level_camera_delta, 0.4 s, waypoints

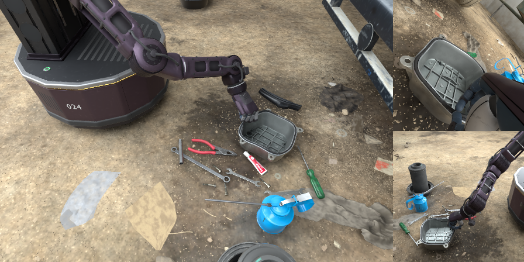R 171 607 555, 0 100 0, 63 0 -78, 0, tips 14 32 91, 16 46 91, 6 38 56, -9 35 49, -18 34 45. Camera 675, -1 77 64, 100 1 0

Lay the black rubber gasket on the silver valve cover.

R500500500500500500515t500489500i499512500m500498506r500500504l500499503
